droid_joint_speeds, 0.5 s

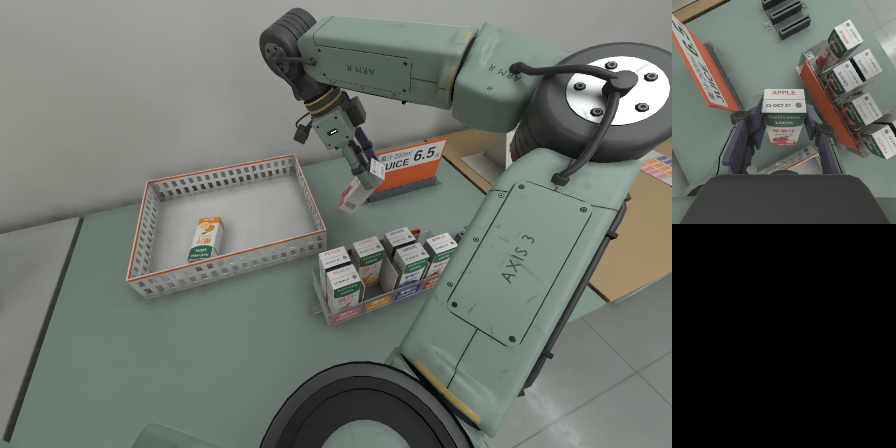R joints 32 122 -85 102 -72 115 -29, 665 71 999, 6 -51 -86, -99 -11 0, 47. Torso joints 595. Base. Head 15 48. Camera 232 20 1323, 65 17 -74, 26 -97 0

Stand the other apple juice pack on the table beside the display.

[0.33, -0.01, -0.17, 0.75, -1.05, -0.14, -0.58, 0.64, 0.002, 0.000, 0.000, 0.000, 0.00, 0.00]
